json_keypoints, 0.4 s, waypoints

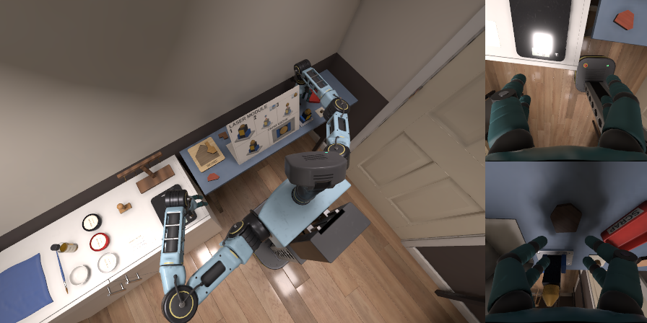R 464 -524 63, -29 2 -96, -7 -100 0, 54, tips 19 -35 131, 19 35 131, -19 35 131, -19 -35 131. L 309 336 213, 0 0 -100, 0 -100 0, 112, tips 19 66 131, 19 -66 131, -19 -66 131, -19 66 131. Base. Camera 41 264 1206, 28 -23 -93, -63 -77 0
{"right": {"points": [498.8, -526.8, 177.9, 467.1, -487.6, 62.9, 461.7, -560.9, 62.9], "thumb": [18.6, -34.8, 131.1], "index": [18.6, 34.9, 131.0], "middle": [-18.6, 34.8, 131.0], "ring": [-18.6, -34.6, 130.6]}, "left": {"points": [309.2, 335.7, 332.8, 309.1, 269.8, 212.8, 309.0, 401.5, 212.8], "thumb": [18.6, 66.1, 131.0], "index": [18.6, -66.1, 131.0], "middle": [-18.6, -66.1, 131.0], "ring": [-18.6, 66.1, 131.0]}, "base": [0.0, 0.0, 0.000]}

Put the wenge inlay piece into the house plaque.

{"right": {"points": [499.0, -526.5, 137.4, 467.2, -487.0, 22.5, 461.9, -560.8, 22.4], "thumb": [18.6, -34.9, 131.1], "index": [18.6, 34.7, 131.0], "middle": [-18.6, 34.5, 131.0], "ring": [-18.6, -34.7, 130.6]}, "left": {"points": [309.3, 335.5, 332.8, 309.3, 269.6, 212.8, 309.1, 401.3, 212.8]}, "base": [-0.1, 0.1, 0.000]}
